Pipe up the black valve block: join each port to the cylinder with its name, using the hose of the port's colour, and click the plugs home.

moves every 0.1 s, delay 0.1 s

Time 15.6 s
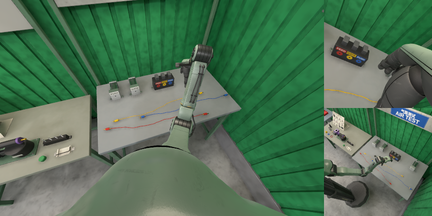C555 R536626399500600500496500600115t519487648i527625649m505626650r484626645e523632315 E497554

hold
B500500498
B500500492
B500500483
B500500474
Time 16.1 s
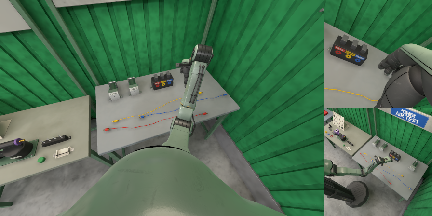C555 R536626399500600500496500600115t519487648i527625649m505626650r484626645e523632315 E497554

R502500499 B500500466
B500500459
R501500500 B500500453
B500500448
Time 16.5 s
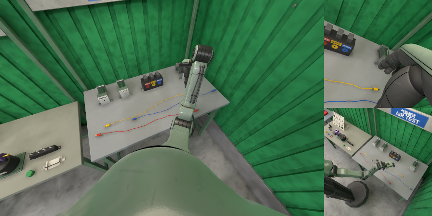C555 R536626399500600500496500600115t519487648i527625649m505626650r484626645e523632315 E497554

B500500443
R501500499 B500500439
B500500436
B500500435
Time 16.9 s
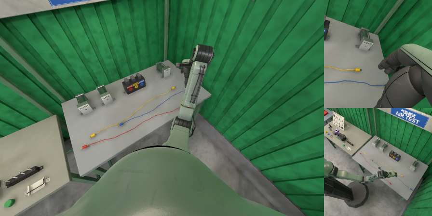C555 R537626399500600500496500600115t519487648i527625649m505626650r484626645e523632314 E497554

R500499500 B500500435
B500500435
B500500436
B500500439
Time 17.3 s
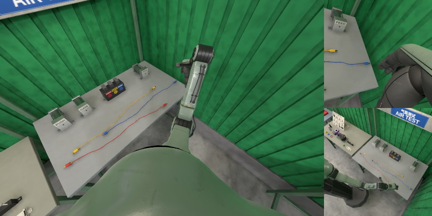C555 R537626399500600500496500600115t519487648i527625649m505626650r484626645e523632315 E497554

B500500443
B500500447
R499500500 B500500453
B500500460
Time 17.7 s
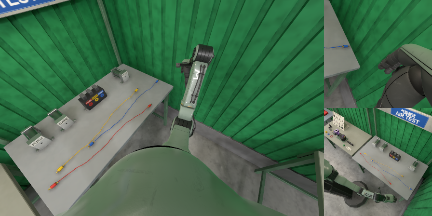C555 R536626399500600500496500600115t519487648i527625649m505626650r484626645e523632315 E497554

B500500467
R498500500 B500500474
B500500483
R498500500 B500500491
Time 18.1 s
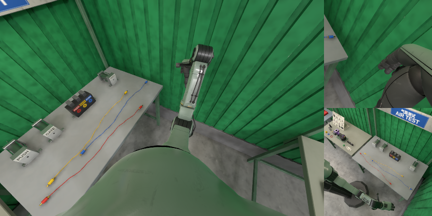C555 R536626399500600500496500600115t519487648i527625649m505626650r484626645e523632315 E497554

B502500498
B510500505
B520500511
B530500515
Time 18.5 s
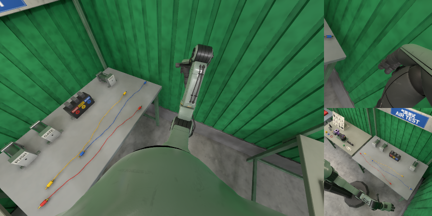C554 R536625399500600500496499600115t519487648i527625649m505626650r484626645e523632316 E497554

B539501519
B547501523
R498501502 B553501524
B556501526
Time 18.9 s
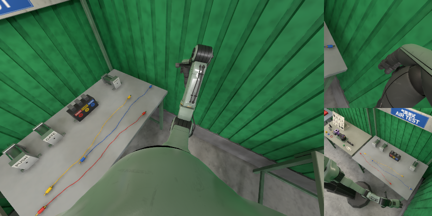C555 R536626399500600500496500600115t519487648i527625649m505626650r484626645e523632315 E497554

B558502528
B557502528
B556501525
B552501522
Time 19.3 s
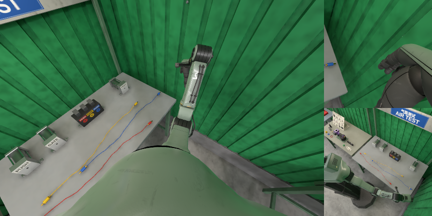C555 R536626399500600500496500600115t519487648i527625649m505626650r484626645e523632314 E497554

B546501522
B537501519
R501498498 B529501513
B519500508
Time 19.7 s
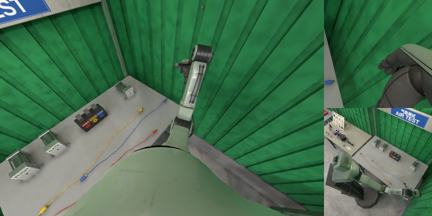C555 R536626399500600499496501600115t519487648i527625649m505626650r484626645e523632314 E497554

R501498497 B509500503
hold
hold
hold
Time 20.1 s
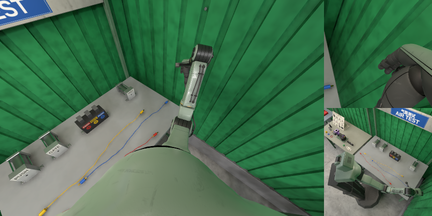C554 R536626399500600500496500600115t519487648i527625649m505626650r484626645e523632315 E497554

hold
hold
hold
hold
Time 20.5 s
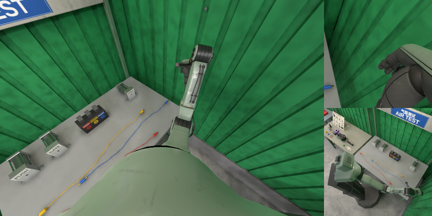C555 R536626399500600500496500600115t519487648i527625649m505626650r484626645e523632314 E497554

hold
E514500
E541500
E575500
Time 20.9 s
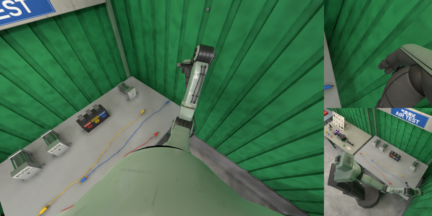C555 R546626396500600500502500600115t519487648i527625649m505626650r484626645e528632313 E501554

E605500
E622500
E622500
E606500
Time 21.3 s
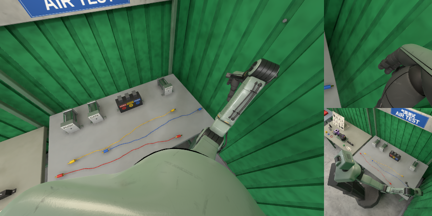C555 R617626356500600500548500588115t519487648i527625649m505626650r484626645e562632290 E528554

E575500
hold
hold
hold
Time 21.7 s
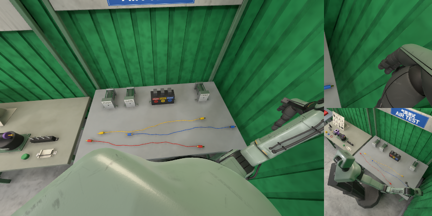C555 R644626322500600500569500573115t519487648i527625649m505626650r484626645e575632272 E543554

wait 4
Rm500499500
Ri498500500m500482500r500490501
Ri495500500m500452485r500456495
Ri493500499m502435458r502427464
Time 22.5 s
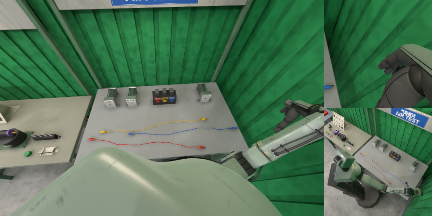C555 R645626321500600500569500572114t519487648i526625649m505615650r484620646e575632272 E543554

Rm503448444r503437441
Rm503475456r503468446
Rr501493471
Rm500499493r500498490
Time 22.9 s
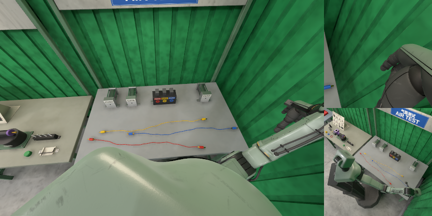C555 R645626321500600500569500572083t520487647i520625648m508553593r486548588e575632272 E543554

Rr500500494
hold
hold
hold
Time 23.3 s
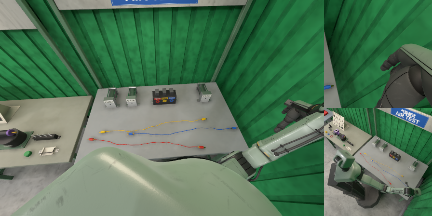C555 R645626321500600500569500572083t520487647i520625648m508553589r486548580e575632272 E543554

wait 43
R498501500i500498501
R491506499499499498500t500504501i499490502
R482514499497499497500t500507501i500486502
R472521499494498495500t500510501i500486501
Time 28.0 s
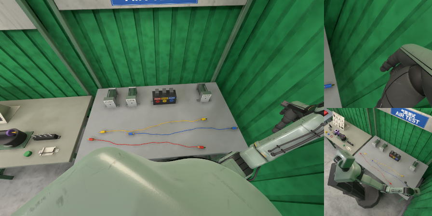C555 R641629321502600498569500573074t520491648i519616650m508553589r486548580e571636272 E543554

R463527499492497492500t500510500i500489499
R456532499491496489500t500510500i500490500
R453535498489496487500t500511500i500490500
R453535498488496487500t500511500i500490500
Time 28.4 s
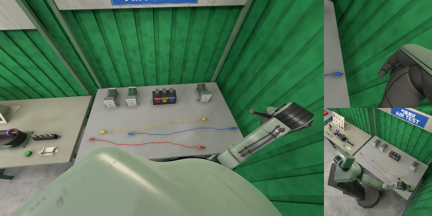C555 R624642319519597485565499576054t520503649i520602650m508553589r486548580e550650270 E543554

R455534498489495487500t500511500i500489500
R456533498489495486500t500511500i500489500
R456534498489495486500t500511500i500490500
R456534498489495486500t500511500i500495500
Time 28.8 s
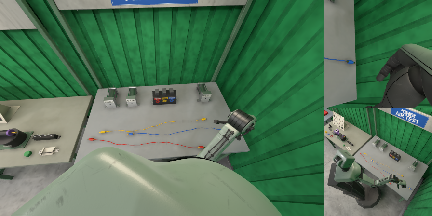C555 R605656318540587471559500581034t520517649i520589650m508553589r486548580e524661260 E543554

R457534498490496486500t500510500i500496500
R458533498491496486500t500507499i501490498m500500499r500500499
R459533497492496487500t500498500i500499500m500500501
R460533497492496488500t500499500i499501500m500500501
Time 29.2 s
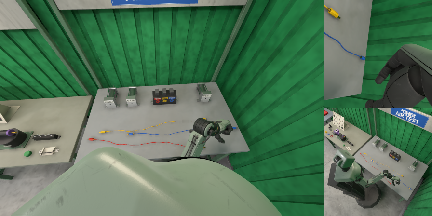C555 R587670317560571463553499585021t520526648i521581649m508552589r486548579e507665241 E543554

R461532497493496489500t500505500i500497500m500500501
R463530497494497491500t502523495i503479494m500500497r500501497
R468527497496498494500t500502500i500501500m500500499r500500501
R476520498498499497500m500500501r500500501
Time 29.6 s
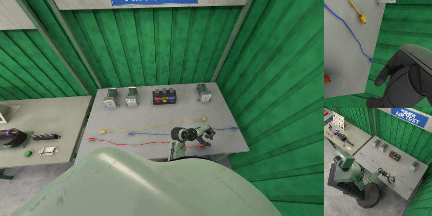C555 R571683316571558460549499587004t521538646i522571647m508552588r486549578e505664228 E543554

R484514498m500500502
R491508499
R495504500
hold
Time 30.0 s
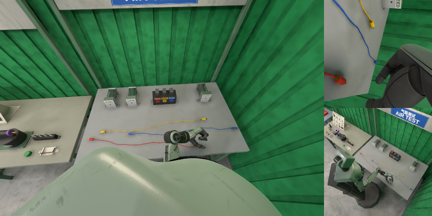C555 R566687315572557460549500587022t520527649i520584650m508552590r486548580e506664226 E543554

hold
hold
hold
R500504500e500504500
R500512500e500512500
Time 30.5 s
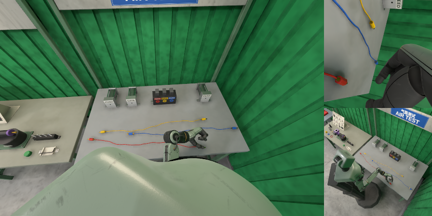C555 R566687315571557460549500587022t519527649i520584650m508552590r486548580e506664226 E543554

R500520500e500519500
R500524500e500521500
R500525500e500521499
R500522500e500521500
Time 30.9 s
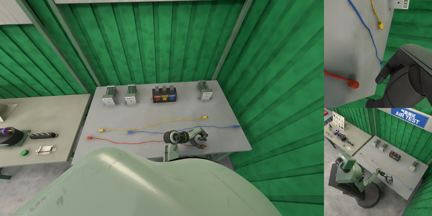C555 R566688315571557460549500587022t519527649i520584650m508552590r486548580e506664225 E543554

R500516500e500521501
R500507500e500514501
hold
hold
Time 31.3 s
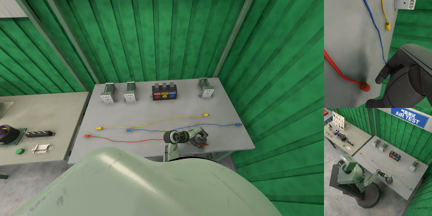C555 R566686315571557460549500587022t519527649i520584650m508552590r486548580e506664226 E543554

hold
hold
hold
R500502500
R500505500
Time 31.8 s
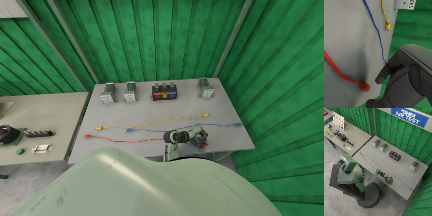C555 R566687315571557460549500587022t519527649i520584650m508552590r486548580e506664226 E543554

R499506500
R499506501
R499506501
R499505500499499500500
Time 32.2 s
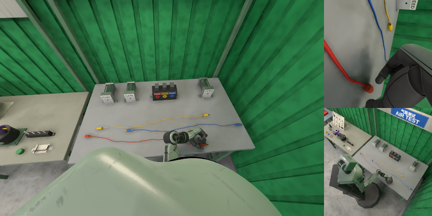C555 R565690315571557460549500587022t519527649i520584650m508552590r486548580e506664226 E543554

R500505500
R500506500
R500506500
R500506500
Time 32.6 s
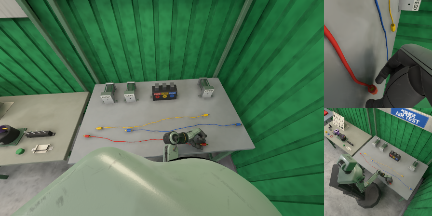C555 R565692316572557460548501588022t519527649i520584650m508552590r486548580e506664225 E543554

R500506500
R500506500
R500500500
Ri500501500
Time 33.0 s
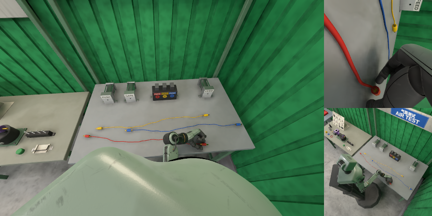C554 R565693316572557460548500588022t519527649i520585650m508552590r486548580e506664225 E543554

hold
hold
hold
hold
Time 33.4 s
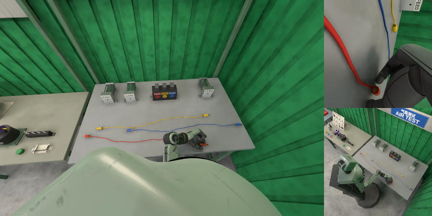C555 R565693316572557460548501588022t519527649i520585650m508552590r486548580e506664225 E543554

R500499500501500500500t501501500
R500498500t500504500i500497500
R500499500t500505500
R500501500i500496500
Rt500504500i500496500
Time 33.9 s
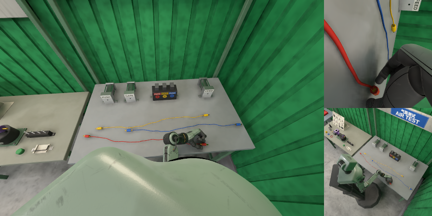C555 R565693316572557461548500588017t519531649i520583650m508552590r486548580e506664225 E543554

Rt500504500
Rt500504500i500496500
Rt500504500i500496500
Rt500504500
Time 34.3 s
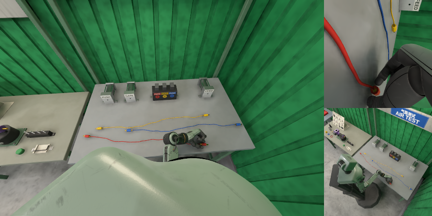C555 R565693316572557461548500588011t519535649i520579650m508552590r486548580e506664225 E543554

Rt500504500i500496500
Rt500504500i500496500
Rt500504500i501495500
Rt500503499i500497499
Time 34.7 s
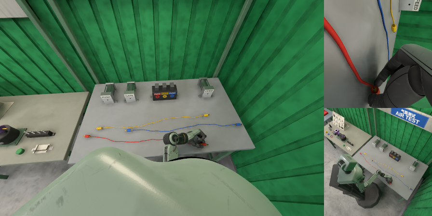C555 R565693316572557461548500588006t519539649i521576650m508552590r486548580e506664225 E543554

Rt501508497i502491497m500500497r500500497
Rt501513495i502486495m500499496r500500496
Rt500507498i501492498
Rt500504499i501494498m500500496r500500497
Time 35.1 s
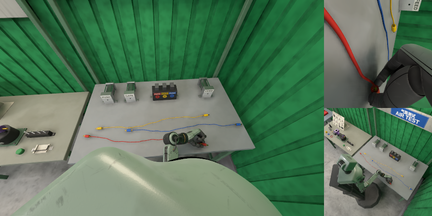C555 R565693316572557461548500588002t520541648i521574650m508552587r486548576e506664225 E543554

Rm500500496r500500497
R500499500t500505499m500500496r500500497
R500490500m500500496r500501497
R501479503499500501500m500500496r500501497
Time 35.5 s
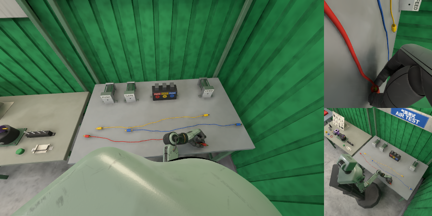C555 R565692316572557461548500588003t520540648i521574649m508552582r487549573e506664225 E543554

R506472514497500502500
R512471528495499502500m500500497r500501497
R518478542494496503500t501506498i501493498m500501497
R522487552492492504500t501508498i501492498r500501498
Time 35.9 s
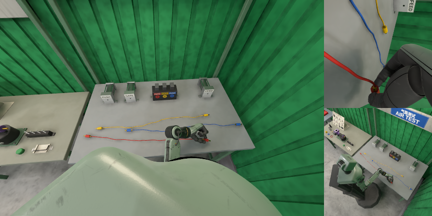C555 R569681324571557459547506588004t520540648i521574649m508552578r486550569e507665241 E543554

R523492554492485503500t501510497i501490497m500502498r500502498
R522495551493479502500t501511497i502488497
R520497545495474501500t501512496i502486496
R517497539496471501500t501514496i503485496
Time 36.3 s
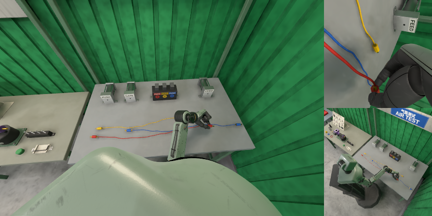C555 R579678347577556470524519595003t520541648i521574650m508554576r486552567e512663257 E543554

R515498533497470501500i502485495
R513499528497470500500
R512499524498471500500
R511499522499472500500
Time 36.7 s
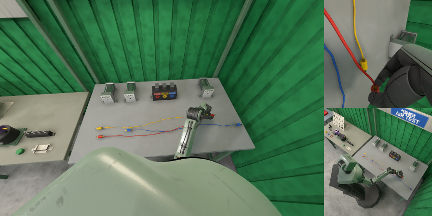C555 R586677363583556502481525595003t520542648i521574650m508554575r486552567e516662260 E543554

R511499520500472500500
R511500519500472500500
R512499519500472499500
R511500520499471500500
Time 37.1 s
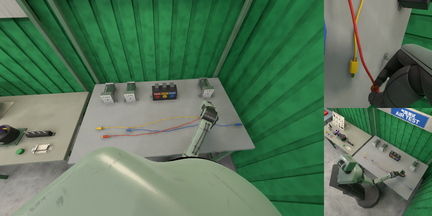C555 R591676373576555535444527579003t520542648i521574650m508554575r486552567e524660265 E543554

R511500521499470500500
R512499522500470500500
R512499523500470500500
R510499523500471500500
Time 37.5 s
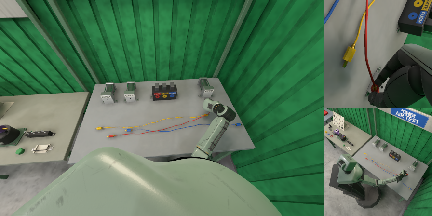C555 R595675384554555564416528547003t520542648i521574650m508554575r486552567e539653276 E543554

R508499522500474500500
R506499521500479500500
R503499519499487500500
R500499515499493500500
